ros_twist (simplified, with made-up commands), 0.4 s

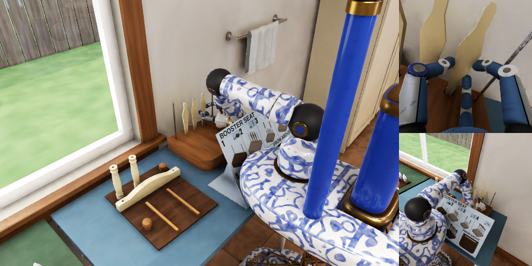R 625 -172 134, 100 0 1, 1 -100 -10, 30, tips 0 -28 147, 17 12 144, -16 12 144. Base. Camera -248 779 867, 58 -60 -55, -73 -68 -3

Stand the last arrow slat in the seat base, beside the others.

twist: {linear: {x: 0.001, y: 0.000, z: -0.011}, angular: {x: 0.00, y: 0.00, z: 0.00}}
gripper: {position: 0.014}
thumb: {thumb_x: 0.000, thumb_y: 0.000, thumb_z: 0.000}
index: {index_x: 0.000, index_y: 0.000, index_z: 0.000}
middle: {middle_x: 0.000, middle_y: 0.000, middle_z: 0.000}
cmd_vel: {linear: {x: 0.000, y: 0.000}, angular: {z: 0.000}}
